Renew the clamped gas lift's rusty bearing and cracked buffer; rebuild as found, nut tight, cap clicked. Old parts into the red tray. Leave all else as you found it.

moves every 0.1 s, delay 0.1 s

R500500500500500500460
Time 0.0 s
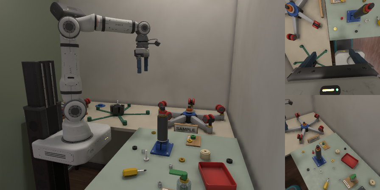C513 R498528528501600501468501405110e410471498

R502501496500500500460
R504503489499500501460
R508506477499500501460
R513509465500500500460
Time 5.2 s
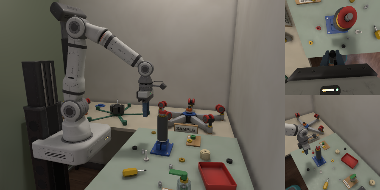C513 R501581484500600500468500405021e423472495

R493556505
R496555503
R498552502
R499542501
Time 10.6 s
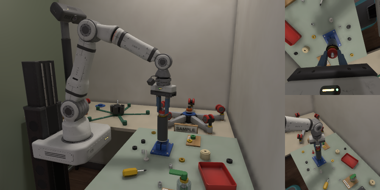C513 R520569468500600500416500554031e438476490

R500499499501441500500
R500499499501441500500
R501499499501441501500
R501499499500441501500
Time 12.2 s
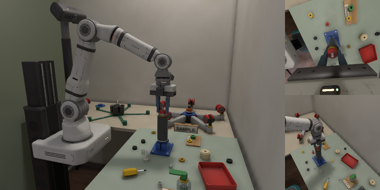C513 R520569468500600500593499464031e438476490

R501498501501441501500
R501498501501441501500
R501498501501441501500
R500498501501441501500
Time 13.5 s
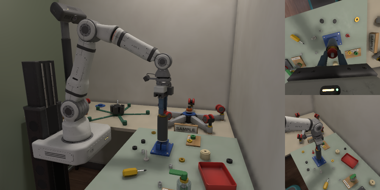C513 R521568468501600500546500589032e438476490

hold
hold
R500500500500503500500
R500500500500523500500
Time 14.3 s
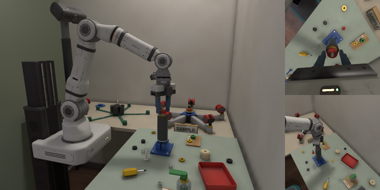C513 R520568468500600500589499546045e438476490

R500500500499559500500
R500500500500559500500
R500499500500559500500
R500499500500559500500
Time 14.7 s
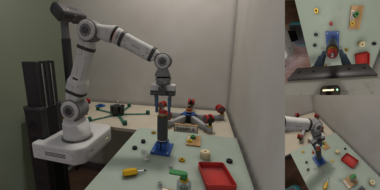C513 R520568468501600500594500465045e437476490

R500500500500559500500
R499500500500559500500
R500500500499559500500
R500500500499559500500
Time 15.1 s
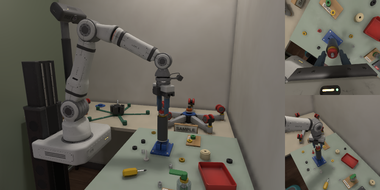C513 R520568468500600500537500407045e437476490

R500500500500559500500
R500500500500560500500
R500500500500560500500
R500500500500559500500
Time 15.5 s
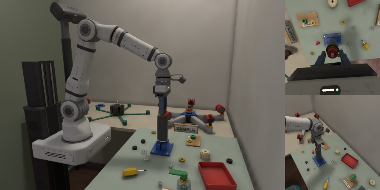C513 R521568468500600500455500410045e438476490

R500499500500559500500
R500499500499559500500
R500500500499559500500
R499500500500559500500
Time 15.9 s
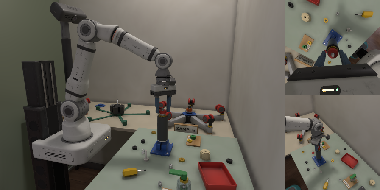C513 R521568468500600500404500473045e438476490

R499500500500559500500
R500499500499559500500
R500500500499559500500
R500500500499559499500
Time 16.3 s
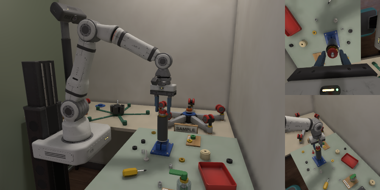C513 R520568468500600500415500553045e438476490

R500500500500559499500
R500499500500559500500
R500500500500556500500
R500500500499536500500
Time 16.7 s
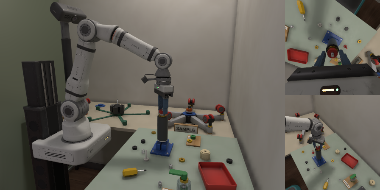C513 R520568468500600500482500598045e438476490

R500500501499515500500
R500499500500502500500
R500500500500500500460
R500500500500500500460
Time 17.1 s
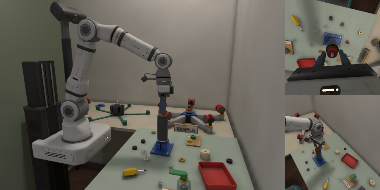C513 R521568468500600500504500600045e438476490

R500500500500500500460
R500500500500499500464
hold
hold
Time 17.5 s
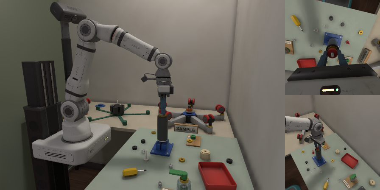C513 R520568468500600500504500600033e438476490

R500500500500496500500
R500500500501477500500
R500499500501456500500
R500499500501444500500
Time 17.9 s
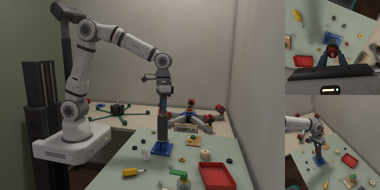C513 R520568468500600500483500599033e438476490

R500499500501441500500
R500499500501441500500
R500499500501441501500
R500499500501441501500
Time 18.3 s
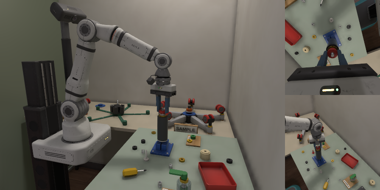C513 R520568468501600499416501555033e437476490

R500499500501440501500
R500499500501441501500
R500499500501441501500
R501499500501441501500
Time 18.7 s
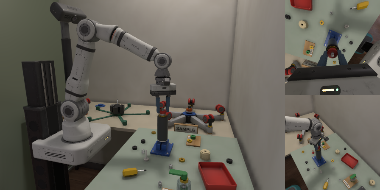C513 R520568468501600500403501474033e437476490

R501499500500440501500
R501499500500441501500
R501499500500441500500
R501499500500441500500
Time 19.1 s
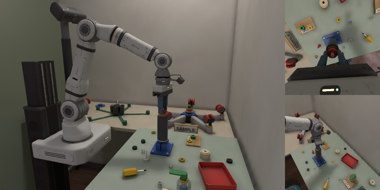C513 R520568468500600500454500411033e437476490

R501499500500440500500
R501499500500440500500
R501499500500441500500
R501499501500441500500
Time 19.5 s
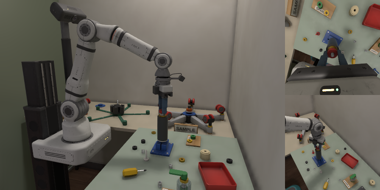C513 R520568468500600500536500407033e437476490

R501499501501441500500
R501498501501441500500
R501498501501441500500
R501498501501440501500
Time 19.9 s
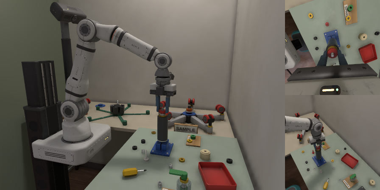C513 R520568468500600500593499463033e437476490

R501498501501440501500
R501498501501441501500
R500498501501441501500
R500498501501441500500
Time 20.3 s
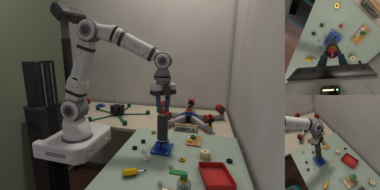C513 R520568468500600500590500544033e437476490

R500498501501444500500
R500498501500464500500
R500498501500485500500
hold
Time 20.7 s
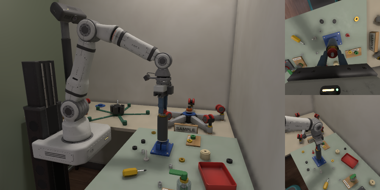C513 R520568468500600500546500589033e437476490

hold
R500500500500500500500
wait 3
R500500500500500500512
hold
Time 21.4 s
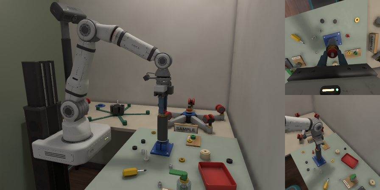C513 R520568468500600500545500589033e437476490

hold
hold
R499499500500502500500
R500499500500520500500
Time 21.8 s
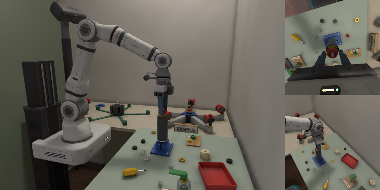C513 R521568468500600500545500589045e437476490

R500499501500542500500
R500499501500555500500
R500499500500558500500
R500500500499559500500
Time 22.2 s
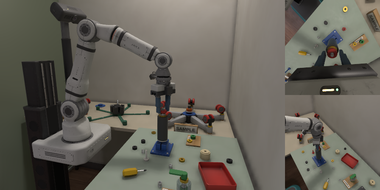C513 R520567468500600500587500550045e437476490

R500500500499560500500
R500500500500559500500
R500500500500559500500
R500500500500559500500
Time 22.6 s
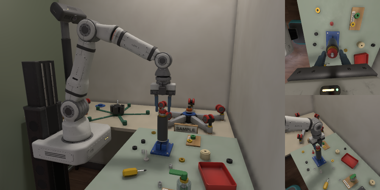C513 R520567468500600500595500469045e437476490

R500500500499559500500
R499499500499559500500
R500500500500559500500
R500500500500559500500
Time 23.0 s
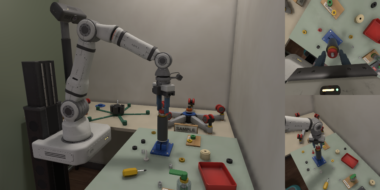C513 R520567468500600500541500409045e437476490

R500500500500560500500
R500500500500560500500
R500500500499559500500
R500500500499559500500
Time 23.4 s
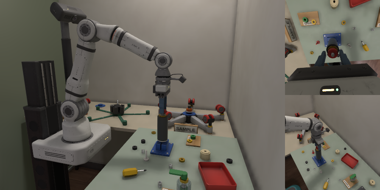C513 R521568468500600500459500409045e437476490

R500500500500559500500
R500500500500559500500
R500500500500559500500
R500500500499559500500
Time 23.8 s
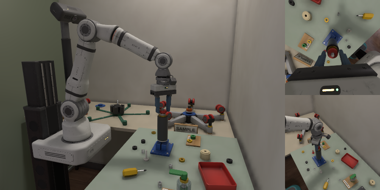C513 R521568468500600500405500469045e438476490

R500500500499559500500
R500500500499559500500
R500500500499559499500
R499499500499559499500
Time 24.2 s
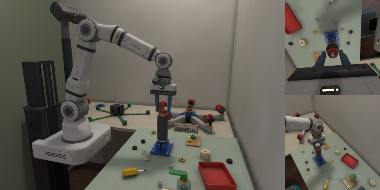C513 R521568468500600500413500549045e438476490

R499499500500559500500
R500500500500559500500
R501501500500558500500
R500500500499541500500
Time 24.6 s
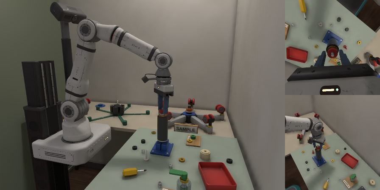C513 R521568468500600500478500598045e438476490

R500499500500518500500
hold
R500500500500500500460
R499500500500500500460
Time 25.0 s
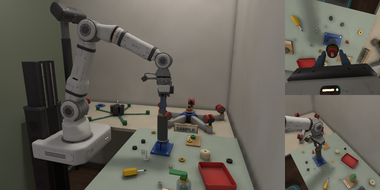C513 R521568468500600500504500600045e438476490

R500500500500500500460
hold
R500500500500500500465
hold
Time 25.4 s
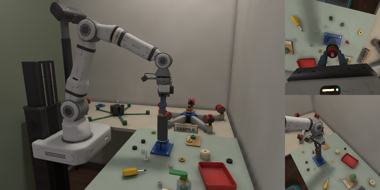C513 R520568468500600500504500600033e438476490

R500500500500498500500
R500500500500481500500
R500500500500459500500
R500500500500445500500
R500500500501441500500
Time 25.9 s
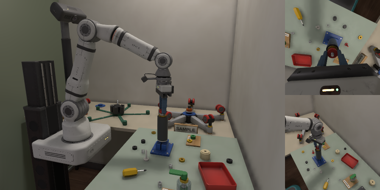C513 R520568468500600500477500597033e438476490

R500500500501441500500
R500500500501441500500
R500499500501441500500
R500499500501441500500
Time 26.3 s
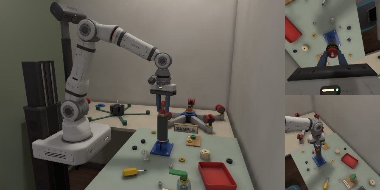C513 R520568468500600500413500549033e437476490

R500499500501441501500
R500499500500441501500
R501499500500441500500
R501499500500440500500
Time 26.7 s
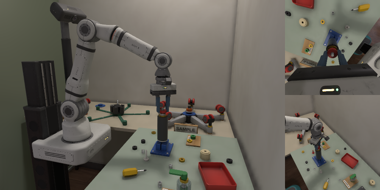C513 R520568468500600500405500469033e437476490

R501499500500440501500
R501499500500441501500
R501499500501441500500
R501499500501441500500
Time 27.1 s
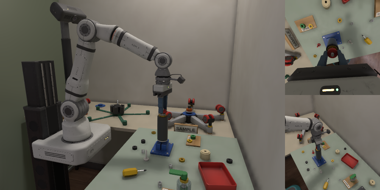C513 R520567468500600500460500408033e437476490

R501499500501441500500
R501499500501440500500
R501499501501440500500
R501499501501441500500
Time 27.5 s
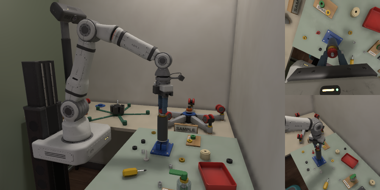C513 R520567468500600500541500409033e437476490

R501499501501441500500
R501499501501441501500
R501499501501441501500
R501499501501441501500
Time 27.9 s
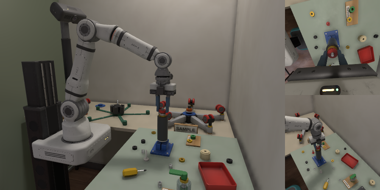C513 R520567468501600499595499469033e437476490

R501499501501440501500
R500499501501440501500
R500499501501441501500
R500499501501443501500
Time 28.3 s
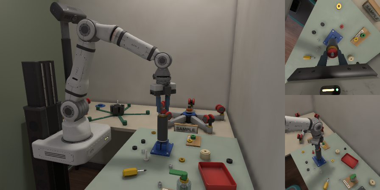C513 R520567468501600500586500550033e437476490

R500499501500459500500
R500499501500481500500
hold
hold
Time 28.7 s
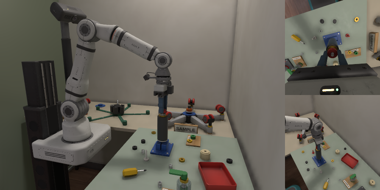C513 R520567468500600500545500589033e437476490

R500499501500501500512
hold
hold
hold
hold
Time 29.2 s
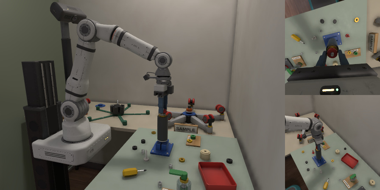C513 R521567468500600500545500589042e437476490

hold
R500500500500501500500
R500500499500519500500
R500500499500541500500
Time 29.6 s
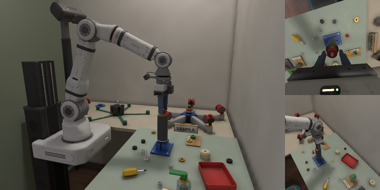C513 R521567468500600500548500588045e437476490

R500500500500555500500
R500500501500559500500
R500500500499559500500
R500500500499559500500
